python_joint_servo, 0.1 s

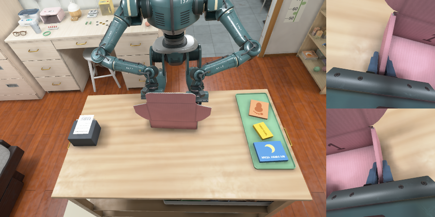R joints 55 35 -80 107 27 -79 77, 496 -116 40, 55 -2 -84, -5 -100 0, 12. L joints 54 34 -80 103 29 -74 70, 511 112 25, 53 -2 -85, -5 -100 -1, 14. Torso joints 431. Base. Camera 1147 35 867, -63 -9 -77, -4 100 -9
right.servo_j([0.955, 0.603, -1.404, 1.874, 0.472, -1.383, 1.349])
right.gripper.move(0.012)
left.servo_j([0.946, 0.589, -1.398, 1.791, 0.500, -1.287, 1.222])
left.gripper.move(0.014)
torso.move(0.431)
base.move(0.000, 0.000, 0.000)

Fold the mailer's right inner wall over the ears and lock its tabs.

right.servo_j([0.956, 0.602, -1.405, 1.869, 0.474, -1.383, 1.342])
right.gripper.move(0.009)
left.servo_j([0.933, 0.589, -1.408, 1.779, 0.469, -1.268, 1.233])
